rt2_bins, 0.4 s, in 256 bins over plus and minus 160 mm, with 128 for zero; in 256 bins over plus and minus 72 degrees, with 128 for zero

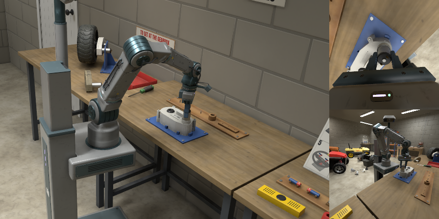R 437 -106 116, 0 0 -100, -65 -76 0, 35. Base. Camera -498 -1463 888, 47 78 -42, 87 -48 7

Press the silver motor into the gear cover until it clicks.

0 128 128 122 128 128 128 197 128 128 128
